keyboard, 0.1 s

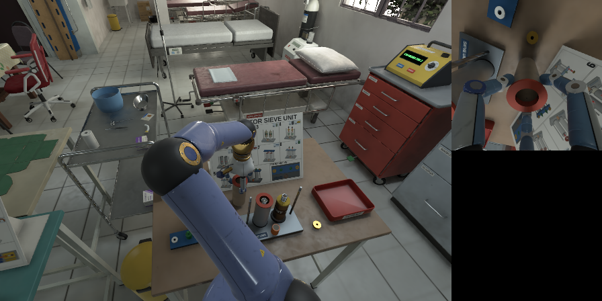R 53 636 489, 0 100 -1, -12 1 99, 48, tips 0 -32 146, 28 16 145, -27 16 145. Base. Camera 760, 0 69 73, 100 0 0

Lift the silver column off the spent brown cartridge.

> f1 x15
